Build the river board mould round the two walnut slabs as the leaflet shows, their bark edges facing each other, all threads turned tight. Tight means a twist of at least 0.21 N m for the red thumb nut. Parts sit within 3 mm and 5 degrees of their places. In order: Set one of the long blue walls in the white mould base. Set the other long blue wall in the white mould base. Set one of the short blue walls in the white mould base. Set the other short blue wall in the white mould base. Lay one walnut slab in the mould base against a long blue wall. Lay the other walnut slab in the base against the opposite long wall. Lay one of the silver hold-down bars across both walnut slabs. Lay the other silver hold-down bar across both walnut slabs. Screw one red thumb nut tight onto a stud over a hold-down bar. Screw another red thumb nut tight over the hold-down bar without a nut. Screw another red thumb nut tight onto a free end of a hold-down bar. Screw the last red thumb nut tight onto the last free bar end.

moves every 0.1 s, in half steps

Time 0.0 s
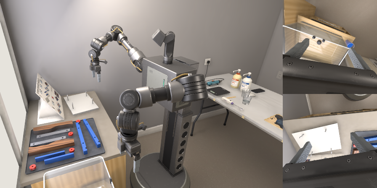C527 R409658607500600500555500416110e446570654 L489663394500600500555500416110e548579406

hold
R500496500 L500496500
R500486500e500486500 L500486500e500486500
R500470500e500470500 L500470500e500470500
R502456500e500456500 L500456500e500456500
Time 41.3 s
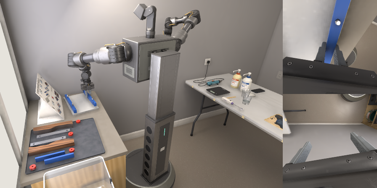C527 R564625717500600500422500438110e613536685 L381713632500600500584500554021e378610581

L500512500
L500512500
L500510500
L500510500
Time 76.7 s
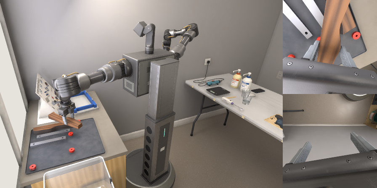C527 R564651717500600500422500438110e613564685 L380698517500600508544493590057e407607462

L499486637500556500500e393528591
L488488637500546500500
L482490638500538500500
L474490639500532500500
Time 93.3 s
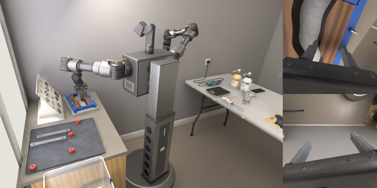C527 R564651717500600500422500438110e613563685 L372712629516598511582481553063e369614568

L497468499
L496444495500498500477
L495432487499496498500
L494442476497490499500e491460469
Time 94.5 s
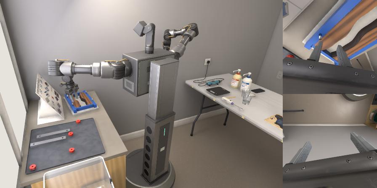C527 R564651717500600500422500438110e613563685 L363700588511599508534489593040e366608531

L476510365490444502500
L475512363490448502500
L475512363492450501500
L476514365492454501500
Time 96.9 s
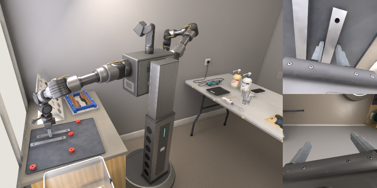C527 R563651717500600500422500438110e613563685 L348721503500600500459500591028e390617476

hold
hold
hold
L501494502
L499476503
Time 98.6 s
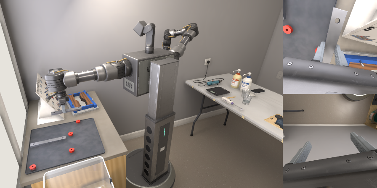C527 R564651717500600500422500438110e613563685 L361696544500600500455500589027e380612490

L521482639500494500500
Re499500498 L513486640e445472627
L505490641501496497500e454452639
L492494640502494499500e465448645
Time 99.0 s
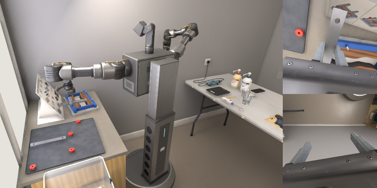C527 R563651717500600500422500438110e613563685 L364694571500600500452500588027e369607514

L485500639500494500500e475468643
L477508637501496502500e486486638
L473514637500496500500e495498639
L468516635502496499500e505504637
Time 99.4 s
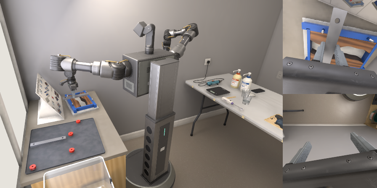C527 R564651717500600500422500438110e613563685 L360695598500600499449501586027e366603543

L463518635503494501500
L463522624
L466520610501496502500
L470516584
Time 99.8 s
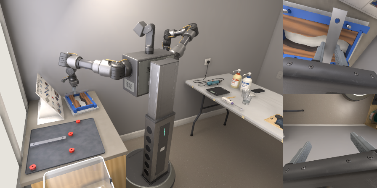C527 R563651717500600500422500438110e613563685 L353699623500600500446500584027e370606569

L478510557
L487506527
hold
hold
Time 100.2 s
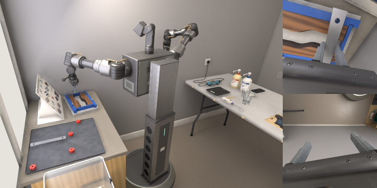C527 R563651717500600500422500438110e613563685 L350701631500600500446500584027e373609579

hold
hold
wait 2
L499500498500498500500
L499502498
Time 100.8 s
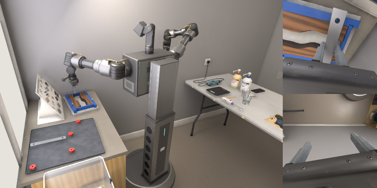C527 R564651717500600500422500438110e613563685 L350701631500600500446500584027e373609579

L502506499
L502510499
L502512499
L500510500
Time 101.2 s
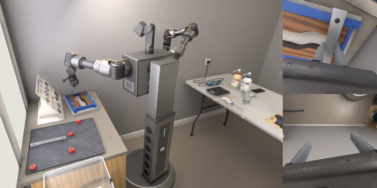C527 R564651717500600500422500438110e613563685 L350703631500600500445500584027e373610579

L500510500
L500510500
L500510500
L500508500
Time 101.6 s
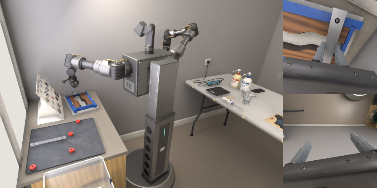C527 R563651717500600500422500438110e613563685 L350705631500600500445500584027e374612579

L502510499
L502510499
L500510500
L500510500
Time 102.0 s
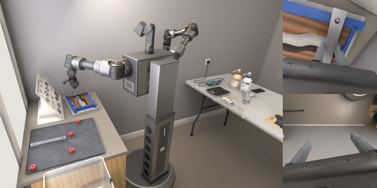C527 R563651717500600500422500438110e613563685 L350707631500600500445500584027e374613580

L500510500
L500510500
L500508500
L502508499
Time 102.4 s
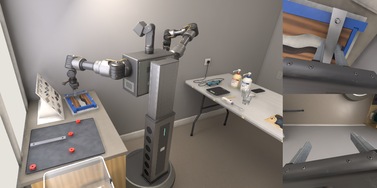C527 R563651717500600500422500438110e613563685 L350710631500600500445500584027e374615580

L502506499
hold
L500498500
hold
hold
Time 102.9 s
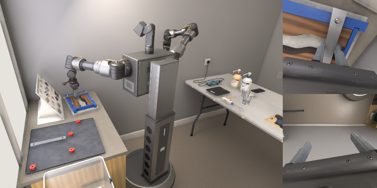C527 R563651717500600500422500438110e613563685 L350710631500600500445500584027e374615580

hold
hold
hold
L500500500500500500511
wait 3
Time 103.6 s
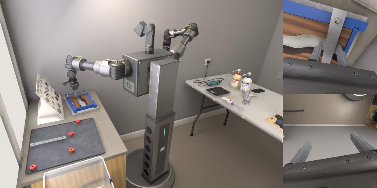C527 R564651717500600500422500438110e613563685 L350710631500600500445500584038e374615580

hold
L502484499
L501460497
L499444492
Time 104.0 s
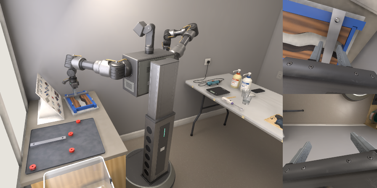C527 R563651717500600500422500438110e613563685 L350705631500600500445500584038e374613579

L499444481
L499458461500502500500
L499474442
L498486412499504498500
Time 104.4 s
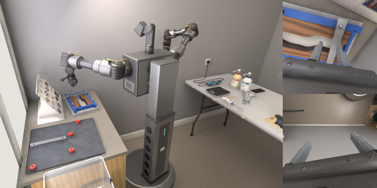C527 R564651718500600500422500438110e613563685 L350698622499600500446499584038e370607571

L498490388
L497492369499504498500
L498492362500504500500e485486361
L498494360500506500500
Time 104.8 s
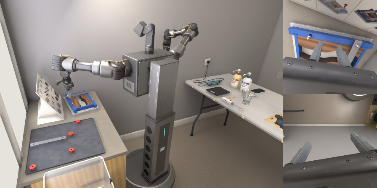C527 R563651717500600500422500438110e613563685 L349696597500600500449500586038e366605546

L499496359
L498500360499504498500
L498502360499504498500
L498504360500506500500
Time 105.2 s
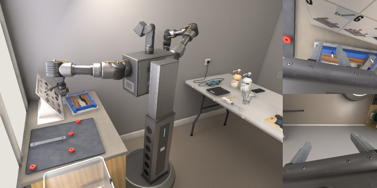C527 R564651717500600500422500438110e613563685 L349696569500600500451500587038e368606519

L499508357
L499512359500504500500
L498516362499504498500
L498520362497506499500
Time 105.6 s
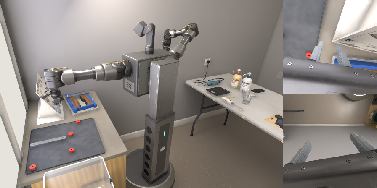C527 R564651717500600500422500438110e613563685 L349699542501600501454500589038e377611495

L497522363
L498526362498504501500
L500530361500504500500e559514423
L498530362500504500500e557502435
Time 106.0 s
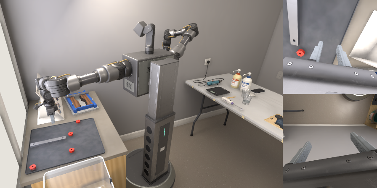C527 R564651717500600500422500438110e613563685 L348704515501600500457500590038e389616478

L498530360500504500500
L496530372498504501500
L497530384498504501500
L499526405498504501500
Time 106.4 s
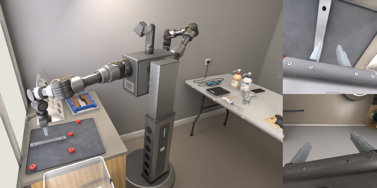C527 R564651717500600500422500438110e613563685 L348710490501600500459500591038e397616470

L501518430
L499510461
hold
hold
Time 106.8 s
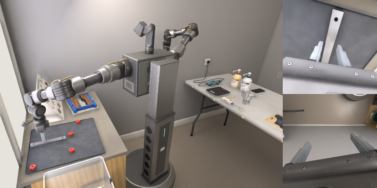C527 R564651717500600500422500438110e613563685 L348712483500600500460500592038e399615468

L501500502
hold
hold
L500520500
L499538498500502500500
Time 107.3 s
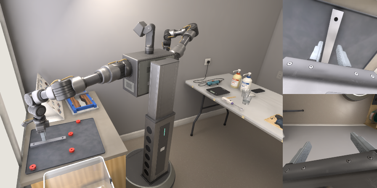C527 R564651717500600500422500438110e613563685 L348713483500600500460501592038e399615468

L499546498
L497540499500500500462e488514512
L500524500e498510505
hold
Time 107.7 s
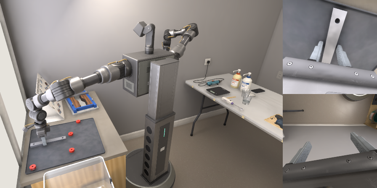C527 R563651717500600500422500438110e613563685 L347721483501600500460501592033e396617470

L502500499
hold
hold
L500496500
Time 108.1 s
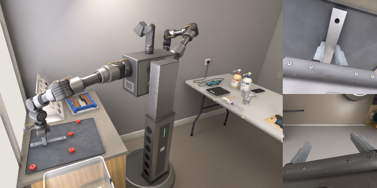C527 R564651717500600500422500438110e613563685 L348721483501600500460501592027e396617470

L501478502
L501454502
L502432506
L504424514
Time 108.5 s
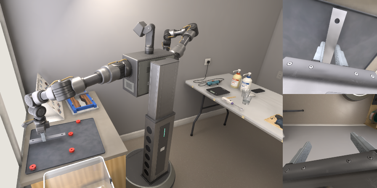C527 R563651717500600500422500438110e613563685 L348712484500600500460500592027e399616468

L506440530e508482492
L510462546500498500500e497480499
L518478573e489478509
Re501496502 L521478597502496499500e479478517
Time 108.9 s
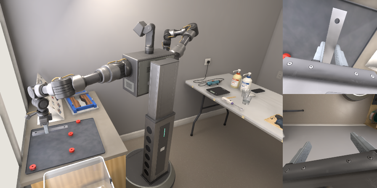C527 R563651717500600500422500438110e613563685 L350704494500600500459500591027e400612467

L525480617502494499500
L530478628502494499500
L531478635500494500500
L531482635500494500500
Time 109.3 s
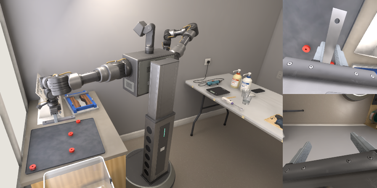C527 R564651717500600500422500438110e613563685 L356700519500600500455500590027e393611474

L531486635499494498500
L531486635501494497500
L531490637502494499500
L532494634502494499500
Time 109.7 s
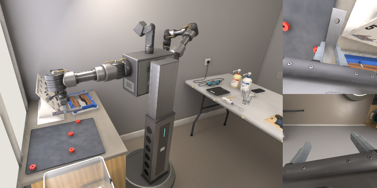C527 R563651717500600500422500438110e613563685 L362698546500600500452500588027e381613489

L533498636500494500500
L531500637e443498622
L531504637500496500500e448478630
Re499500498 L530504633502494499500e460462636
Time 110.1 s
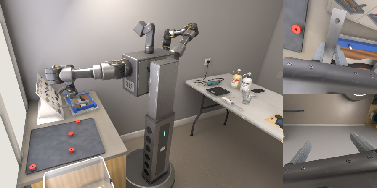C527 R563651717500600500422500438110e613563685 L368699573500600500449500586027e370613512

Re499502498 L530506622502494499500e471460633
L526506608500494500500e482472618
L520506583e492486594
L514504559
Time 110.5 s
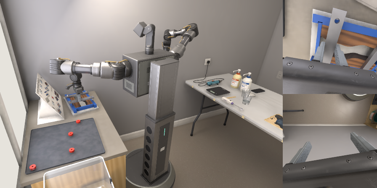C527 R564651718500600500422500438110e613563684 L372700592500600499446501584027e365608536

L507500532502500499500
hold
hold
hold
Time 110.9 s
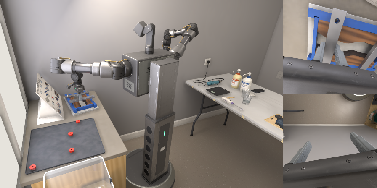C527 R563651717500600500422500438110e613563685 L373701595500600500446500584027e365608540

hold
L500500500
L500502500
L500506500
L500508500
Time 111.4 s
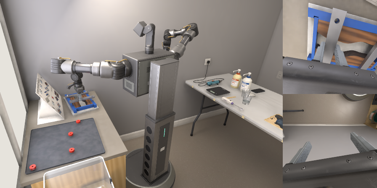C527 R564651717500600500422500438110e613563685 L373701595500600500446500584027e365608540

L500508500
L500510500
L500510500
L500510500
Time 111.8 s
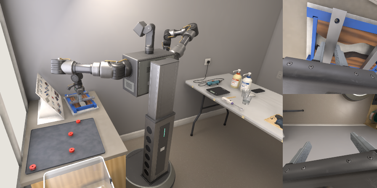C527 R564651717500600500422500438110e613563685 L373704595500600500446500584027e365609541

L500510500
L502510499
L502510499
L500510500
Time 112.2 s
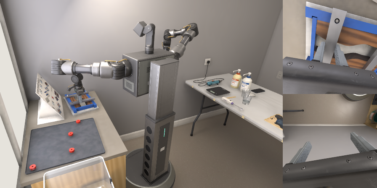C527 R563651717500600500422500438110e613563685 L373706595500600500446500584027e365611541

L500510500
L500510500
L500510500
L500510500
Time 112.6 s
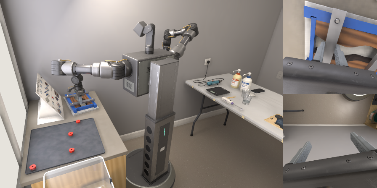C527 R563651717500600500422500438110e613563685 L373708595500600500446500584027e365612541

L500510500
L500510500
L502508499
hold
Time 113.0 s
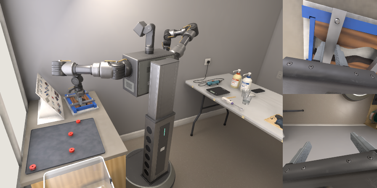C527 R564651717500600500422500438110e613563685 L373710595500600500446500584027e365613542

L500498500
hold
L500498500
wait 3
L502500499500500500511
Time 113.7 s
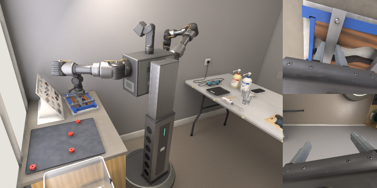C527 R564651717500600500422500438110e613563685 L373710595500600500446500584027e365613542

hold
hold
hold
L500488500
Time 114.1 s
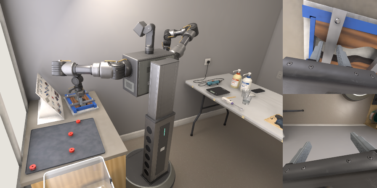C527 R564651717500600500422500438110e613563685 L373710595500600500446500584038e365613542

L500466500
L500448496500496500506
L501444487500492500500
L503458471500482500500
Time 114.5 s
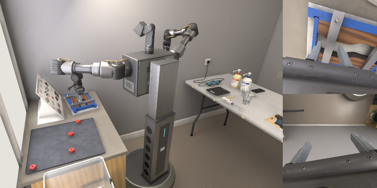C527 R564651717500600500422500438110e613563685 L373702594500600500444500583044e365609539

L504478453500472500500
L506494426500458500500
L509502398500442500500
L512506378500430500500
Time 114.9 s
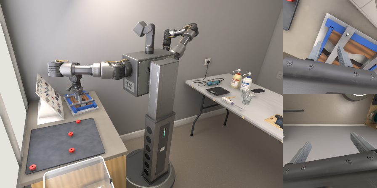C527 R563651718500600500422500438110e613563685 L374699581500600500424500565044e367609525

L515510366499422498500
L514512364499420498500
L514514362500420500500
L515516361498420501500
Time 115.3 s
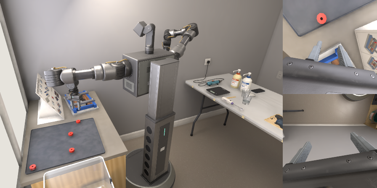C527 R564651717500600500422500438110e613563685 L377701555500600501401500517044e375613498

L515520361498418501500
L515524366500420500500
L515528366500420500500
L512526369500424500500
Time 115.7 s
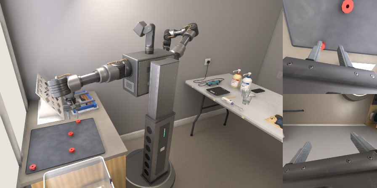C527 R564651717500600500422500438110e613563685 L380706528500600500407500463044e393615473

L512526378500430500500
L510522400500442500500
L508518425500456500500
L505510455500472500500
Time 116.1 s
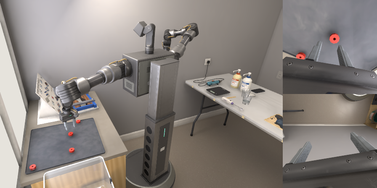C527 R564651717500600500422500438110e613563685 L382710507500600501430500429044e409614460

L502506480
hold
hold
hold
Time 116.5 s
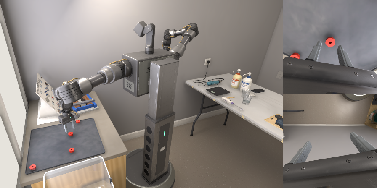C527 R564651717500600500422500438110e613563685 L382711505500600500434500425044e411614459

L498512501
L496526500
L494534500
L496534502500502500500
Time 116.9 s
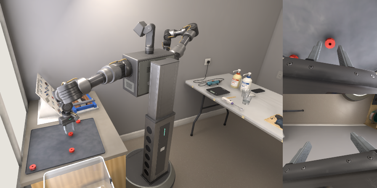C527 R564651717500600500422500438110e613563685 L382715505500600500434500425044e409615460

L498530501
L502526499500500500460
L502516499500500500460
L500506500500500500460
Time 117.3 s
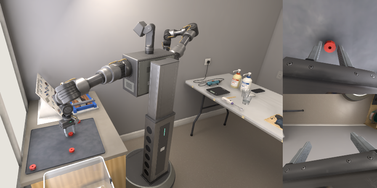C527 R564651717500600500422500438110e613563685 L382720505500600500434500425040e407616462

L500500500500500500460
hold
hold
L500496500
